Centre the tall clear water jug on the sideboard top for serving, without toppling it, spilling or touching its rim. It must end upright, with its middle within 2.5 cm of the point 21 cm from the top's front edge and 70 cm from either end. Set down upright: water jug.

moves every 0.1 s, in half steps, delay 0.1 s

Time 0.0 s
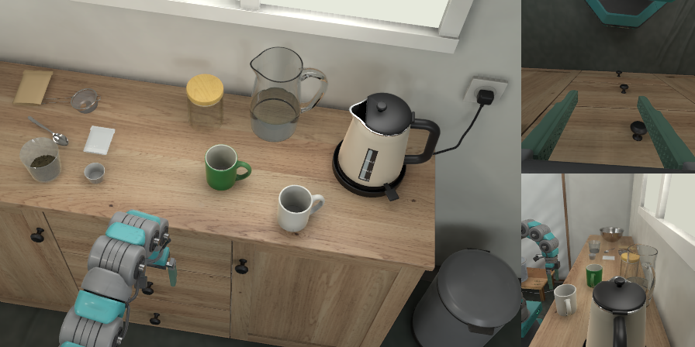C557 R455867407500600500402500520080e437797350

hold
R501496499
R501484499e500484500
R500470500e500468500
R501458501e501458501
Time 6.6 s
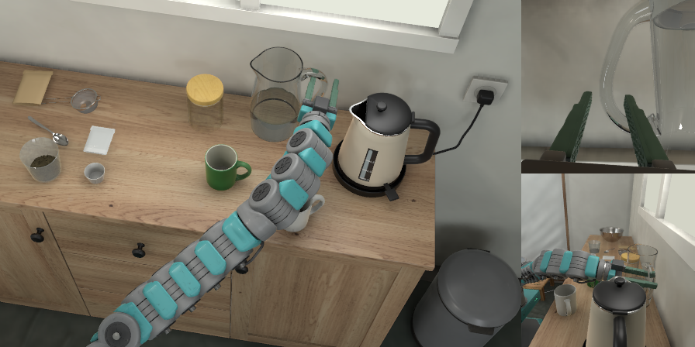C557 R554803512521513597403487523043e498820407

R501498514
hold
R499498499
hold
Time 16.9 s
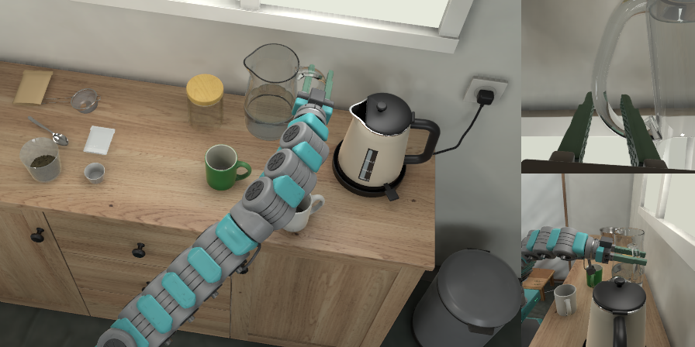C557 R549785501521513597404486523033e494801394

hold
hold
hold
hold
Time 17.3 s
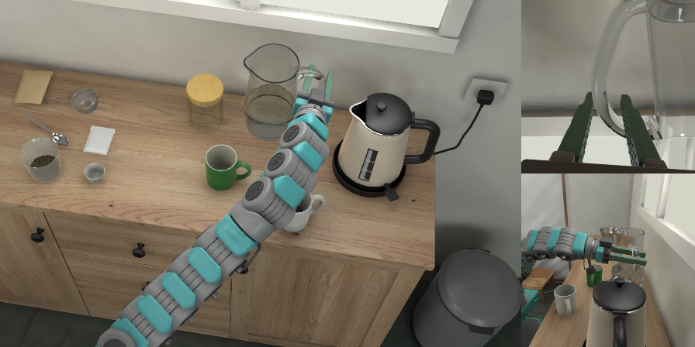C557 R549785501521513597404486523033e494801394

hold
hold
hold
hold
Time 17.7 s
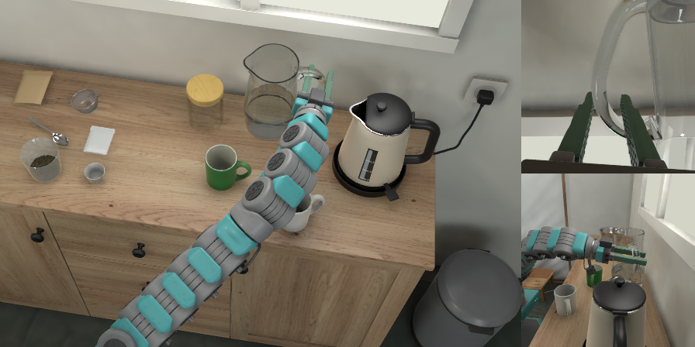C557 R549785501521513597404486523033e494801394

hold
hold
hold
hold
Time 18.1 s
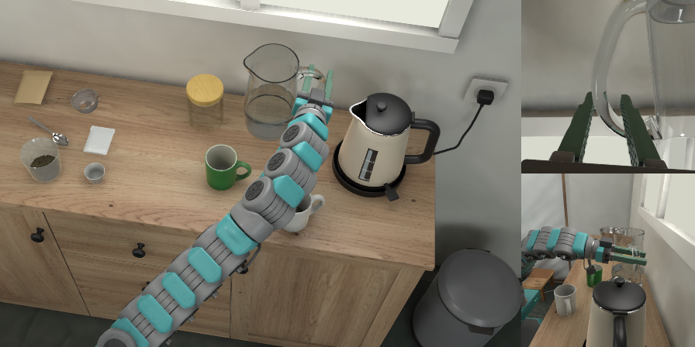C557 R549785501521513597404486523033e494801394

hold
hold
hold
hold
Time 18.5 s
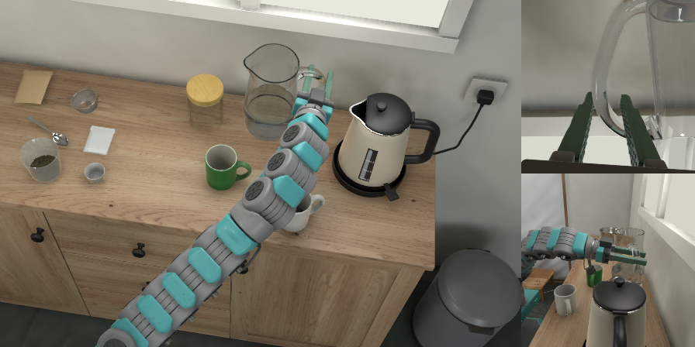C557 R549785501521513597404486523033e494801394

hold
hold
hold
hold
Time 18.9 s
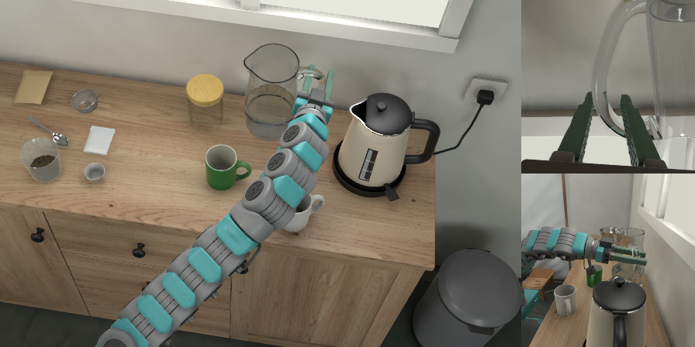C557 R549785501521513597404486523033e494801394

hold
hold
hold
hold
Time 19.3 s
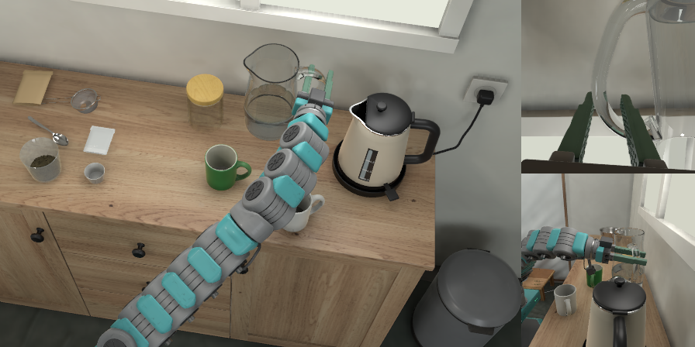C557 R549785501521513597404486523033e494801394

hold
hold
hold
hold
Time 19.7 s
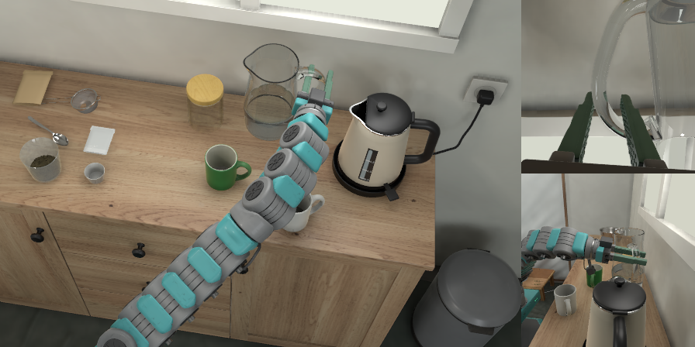C557 R549785501521513597404486523033e494801394

hold
hold
hold
hold
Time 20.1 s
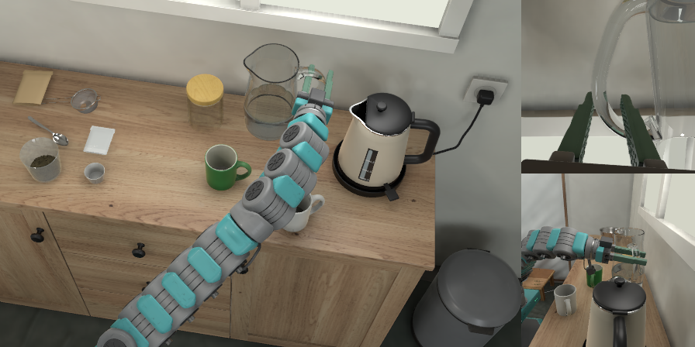C557 R549785501521513597404486523033e494801394

hold
hold
hold
hold
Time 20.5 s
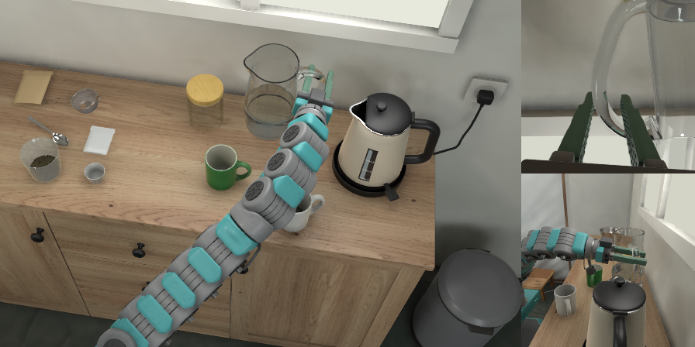C557 R549785501521513597404486523033e494801394

hold
hold
hold
hold
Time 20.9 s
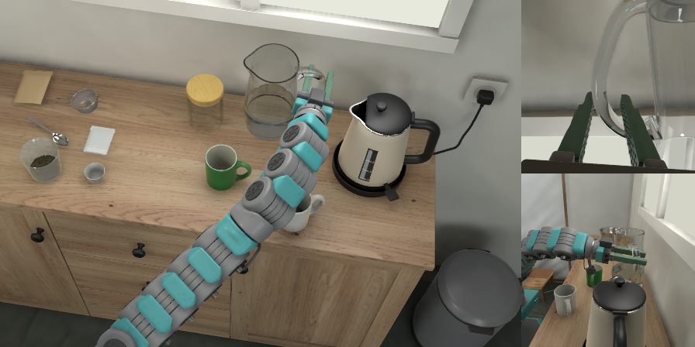C557 R549785501521513597404486523033e494801394

hold
hold
hold
hold
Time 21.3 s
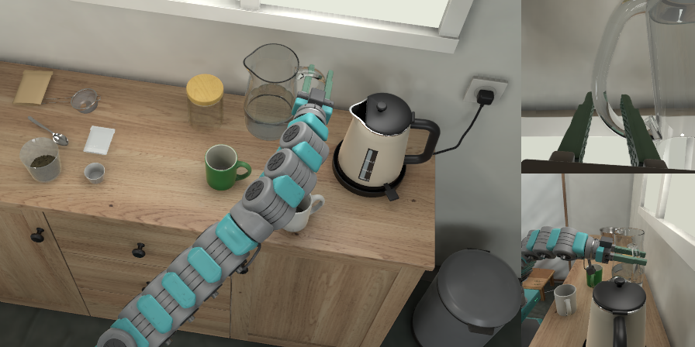C557 R549785501521513597404486523033e494801394

hold
hold
hold
hold
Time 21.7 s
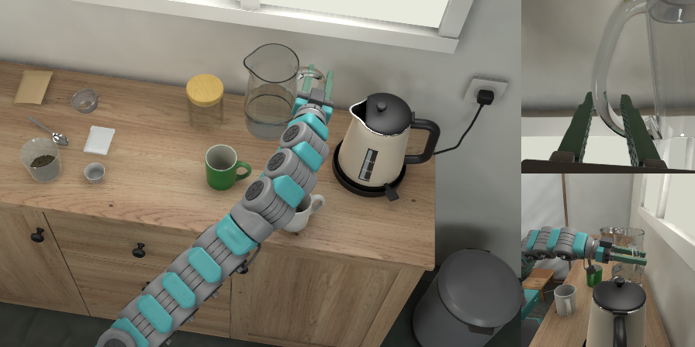C557 R549785501521513597404486523033e494801394

hold
hold
hold
hold
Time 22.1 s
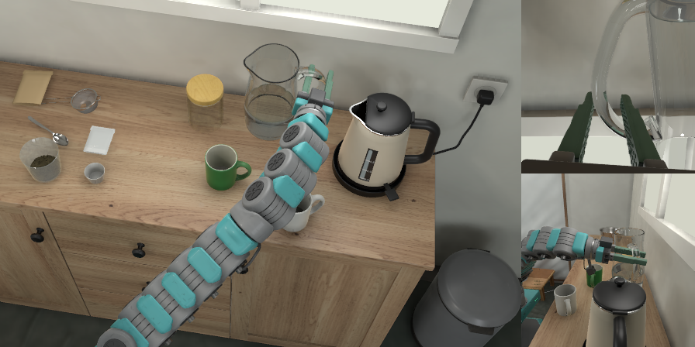C557 R549785501521513597404486523033e494801394

hold
R492486490
R485476487
R475458477
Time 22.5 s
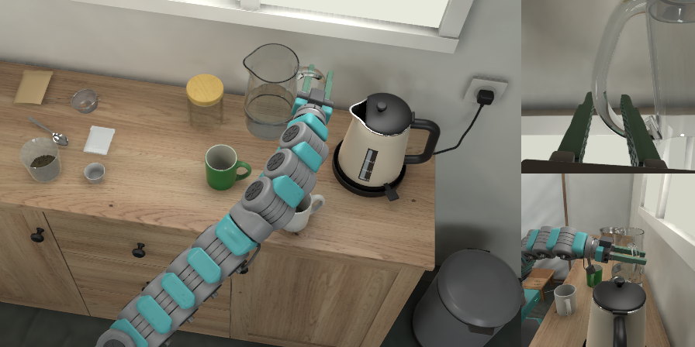C557 R548784500521513597404486523033e493800392

R467444468
R458430460501500511500
R448422456
R434426460501500511500
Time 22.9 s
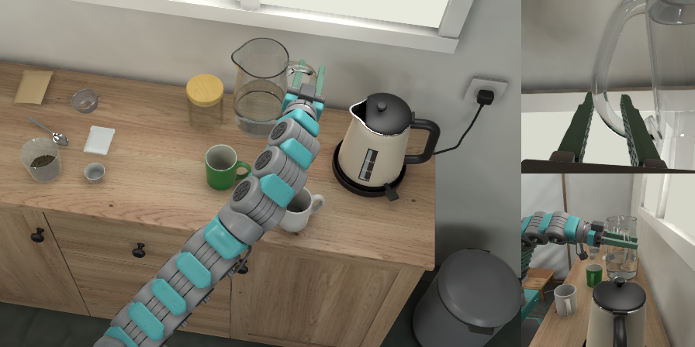C557 R539771493521514597404486523033e487790385

R423438466499500510500
R409452472
R401468478498498511500
R394482486496498513500
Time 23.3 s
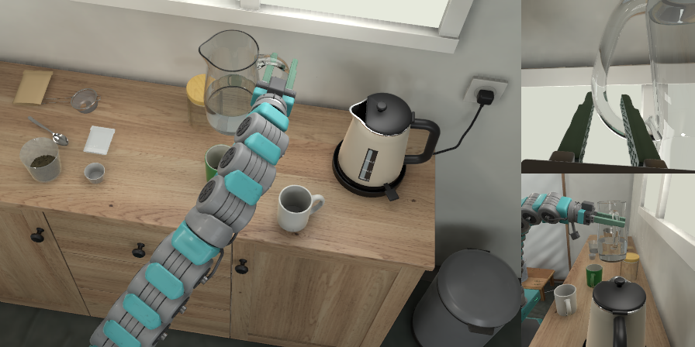C557 R520762487521515597404487523033e473778375

R393488493
R395496500
R395500505498498511500
R396510511
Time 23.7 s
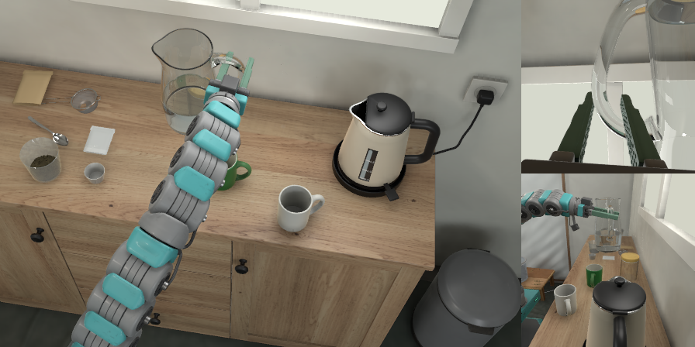C557 R497763487521517596404487523033e456772369

R397510512499500510500
R410528513498500511500
R424540512
R448556507
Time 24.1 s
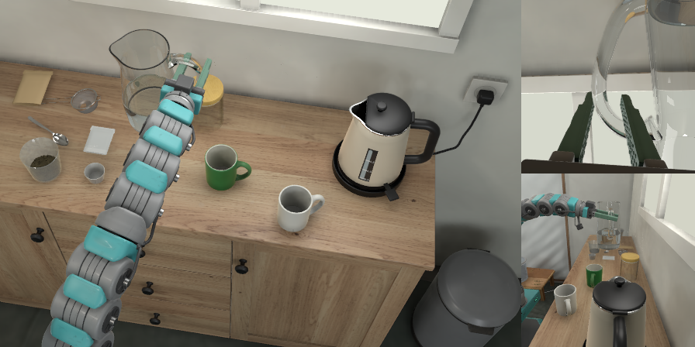C557 R477770491521518596404488523033e440771368

R469566502
R487572499
R496570496
R501566496
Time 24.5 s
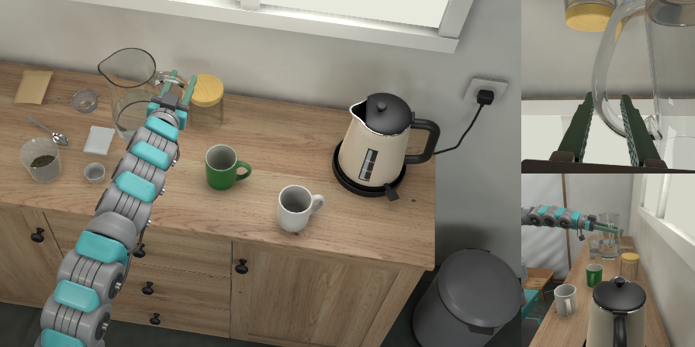C557 R472786492521517596403488523033e440775365

R501564496
R501550496
R501532496
R501518496
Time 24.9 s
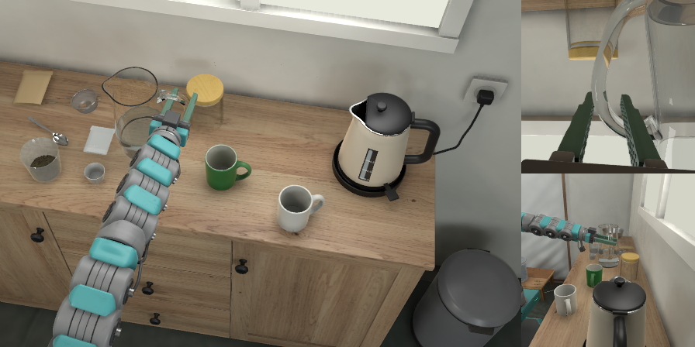C557 R472799492521517596403488523033e444778365

R503512497
R503504497499500507500
R501498496499500501500
hold
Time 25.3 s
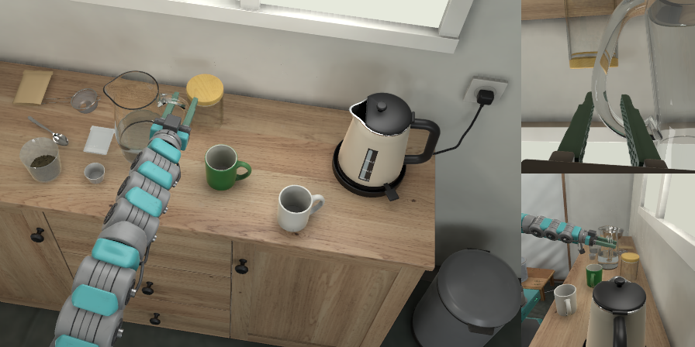C557 R472801492521519596404488524033e444778365

hold
R501496499502498504500
hold
R500496497
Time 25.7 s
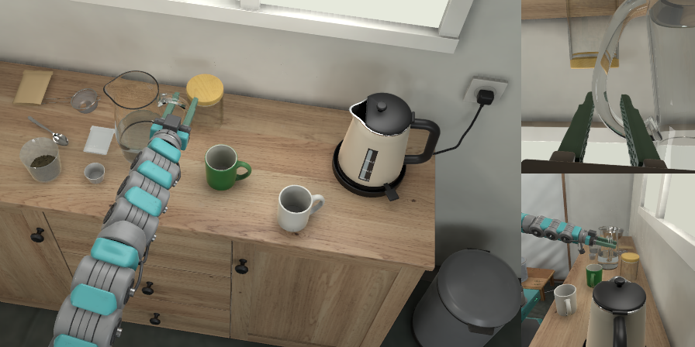C557 R473801492521519596403489523033e444779365

hold
hold
hold
hold
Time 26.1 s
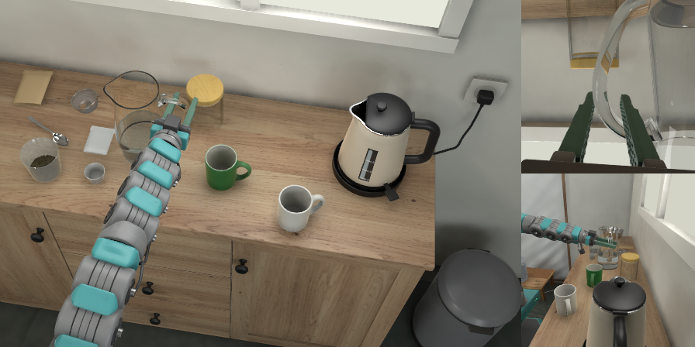C557 R473801492521519596403489523032e444779365

hold
hold
hold
hold
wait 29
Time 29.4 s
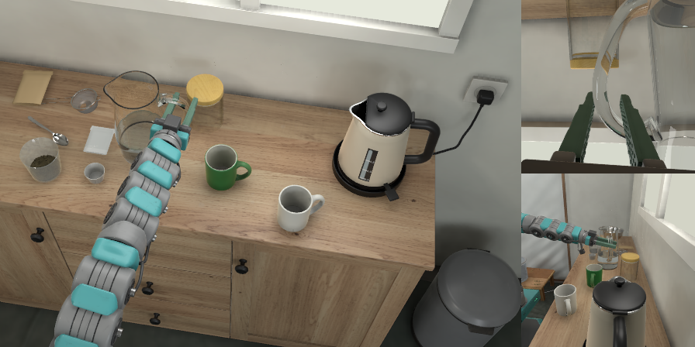C557 R473801492521519596403489523032e444779365

hold
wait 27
R501490496502498510500
R501486496502500513500
R507484495504500514500
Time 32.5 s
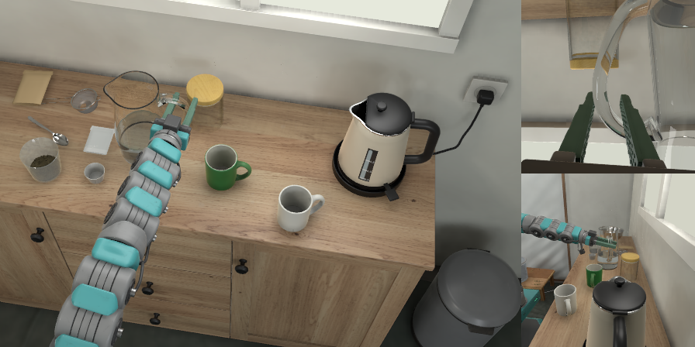C557 R472801492520519596403489523032e444779365

R510488495
R512494495
R507500495
R503498497499500507500
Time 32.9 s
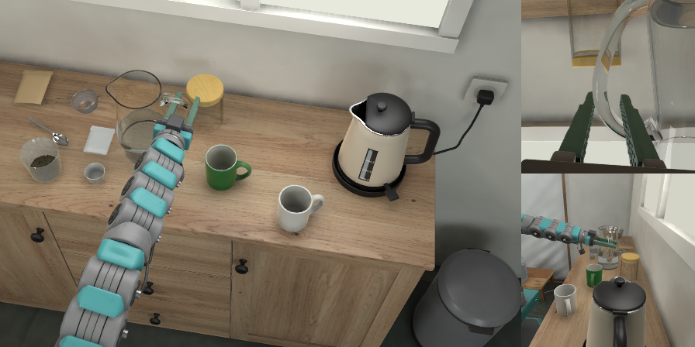C557 R474801492520518596403488523032e447779365

R501496496500500503500
hold
hold
hold
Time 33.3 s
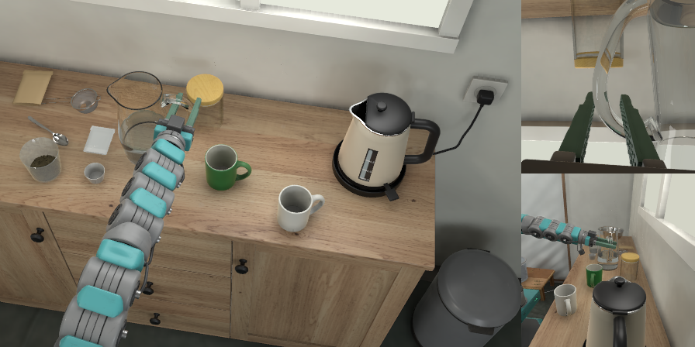C557 R475801491521518596403489523032e446779365

hold
hold
hold
hold
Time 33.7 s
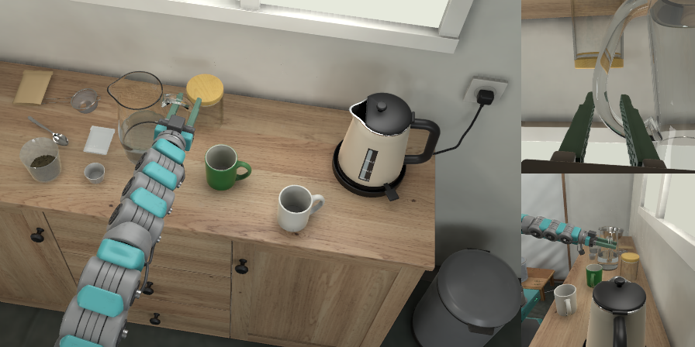C557 R475801492521519596403489523032e446779365

hold
hold
hold
hold
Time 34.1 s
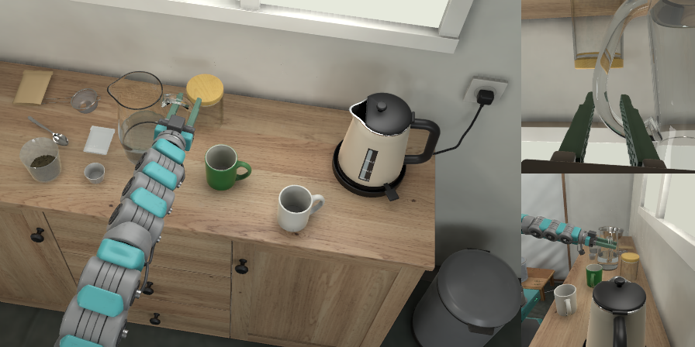C557 R475801492521519596403489523032e446779365

hold
hold
hold
hold
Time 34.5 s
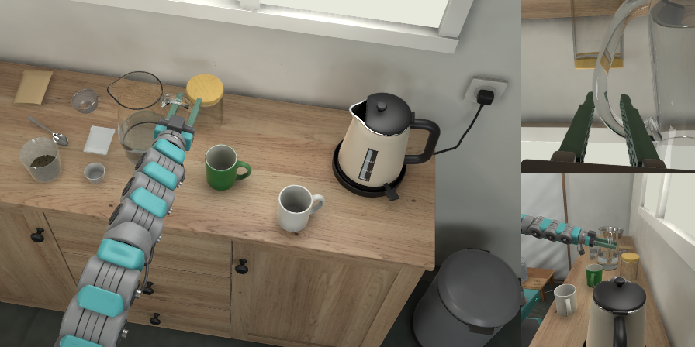C557 R475801492521519596403489523032e446779365

hold
hold
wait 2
R500494497
hold
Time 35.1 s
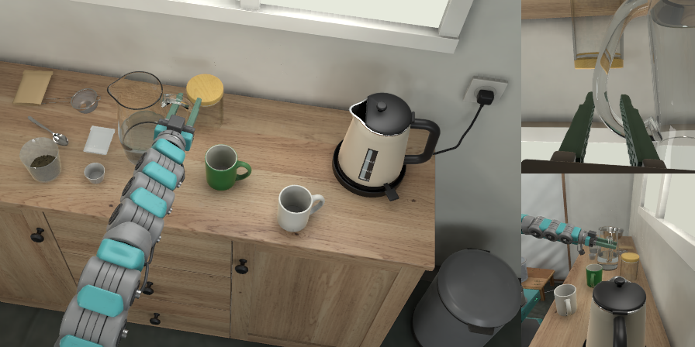C557 R475801492521519596403489523032e446779365

R500494497502500504500
hold
hold
hold
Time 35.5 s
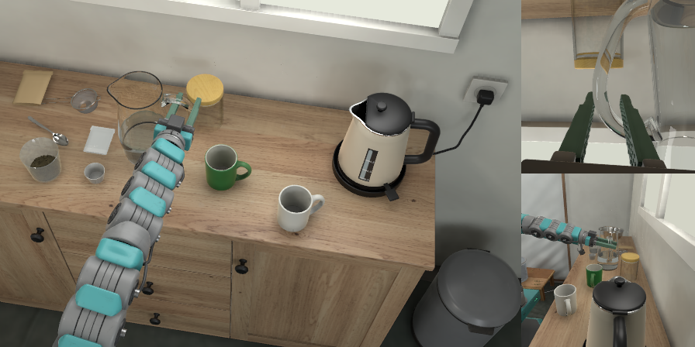C557 R474801492521519596403489523032e445779365

hold
hold
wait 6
R500494497502498504511
hold
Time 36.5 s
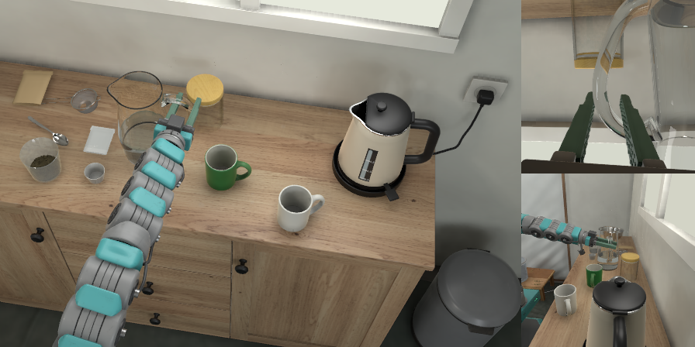C557 R474801492521519596403490523032e446779365

hold
hold
R501496496
hold
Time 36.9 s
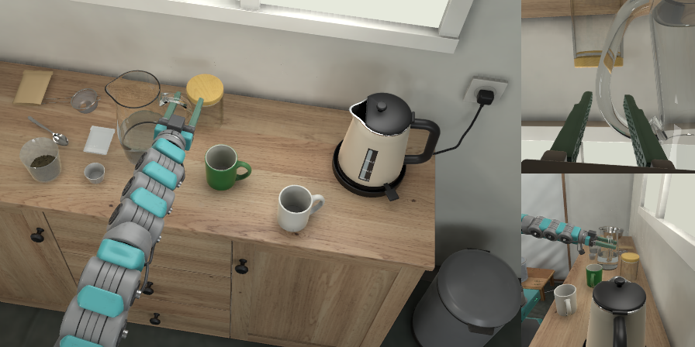C557 R475801491520518596403488523042e447779365

R499500499500500503500
R500502497
R501506496
R503510494
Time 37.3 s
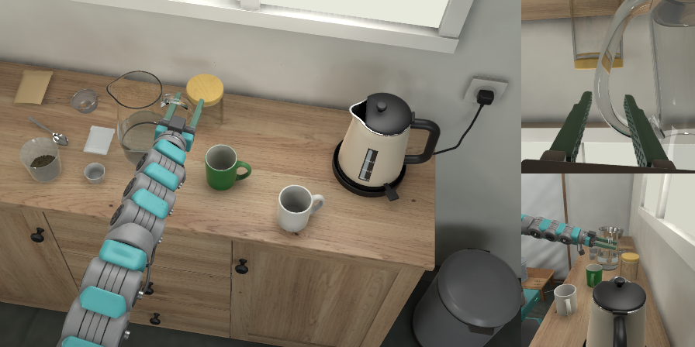C557 R475802491520518596403487523043e447779365

R504512496
R502504489
R496496478
R491490457
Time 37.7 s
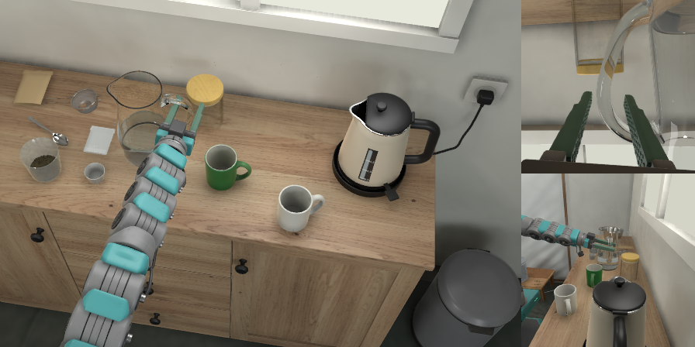C557 R475803489520519596403487523043e448780364

R488486438
R486482423
R483484417
R483480420
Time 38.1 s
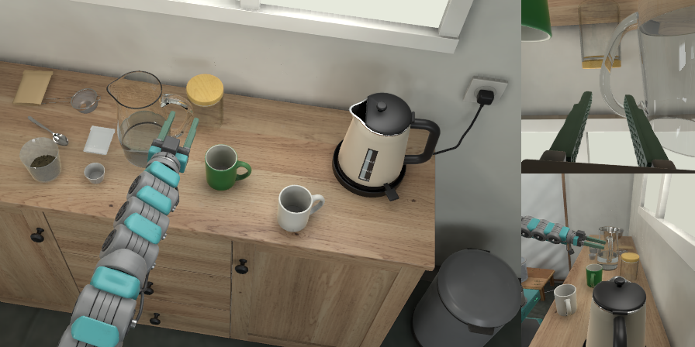C557 R471800473520518596403487523043e444777347

R486486428499500501537
R490490448
R496492469
R499496486
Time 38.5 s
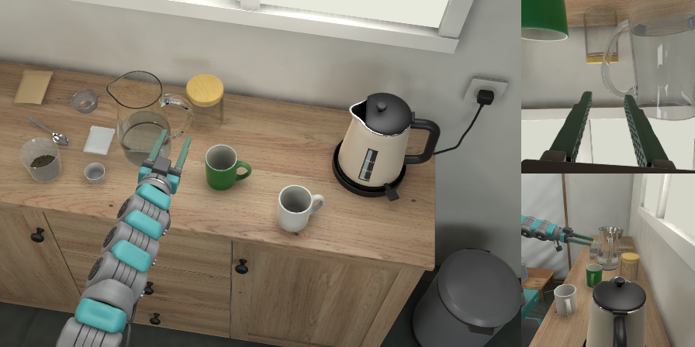C557 R469798461520518596404487523050e441777335

hold
hold
hold
hold
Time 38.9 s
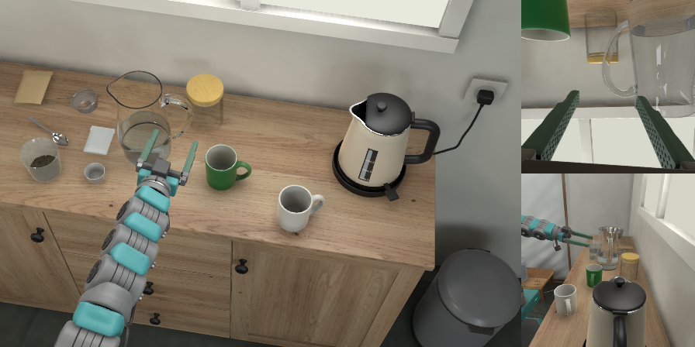C557 R469798461520519596404487523080e440776334

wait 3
R504500501
R506500500
hold
hold
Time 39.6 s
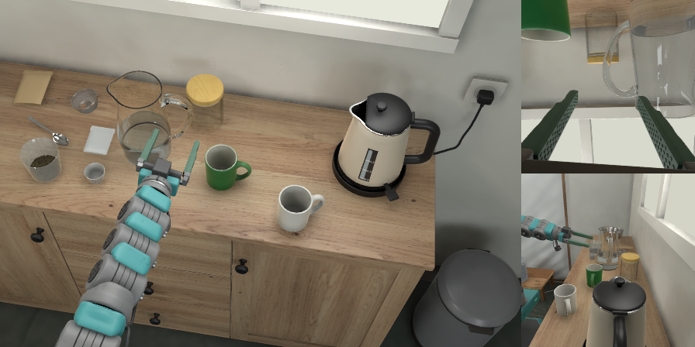C557 R469798461520519596404487523080e441776334

hold
hold
hold
hold
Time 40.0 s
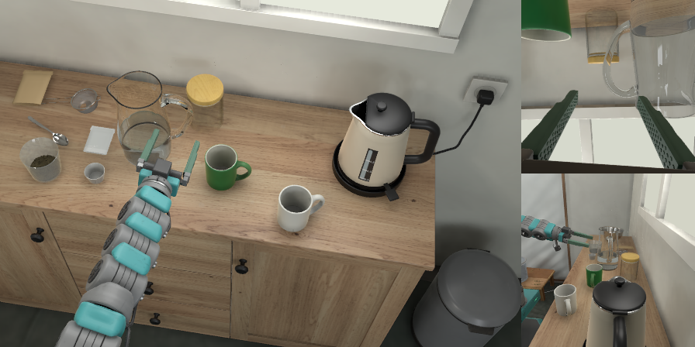C557 R469798461520519596404487523080e441776334

hold
hold
hold
hold
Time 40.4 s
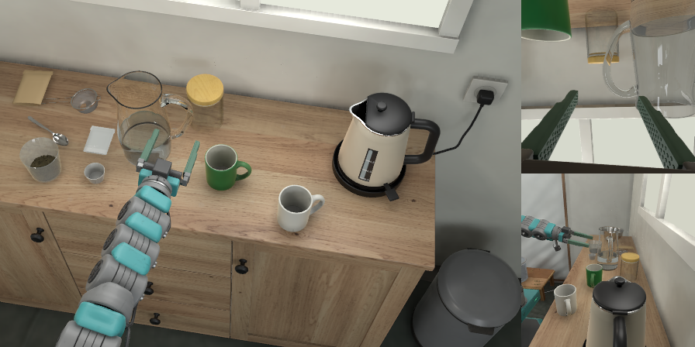C557 R469798461520519596404487523080e441776334

done
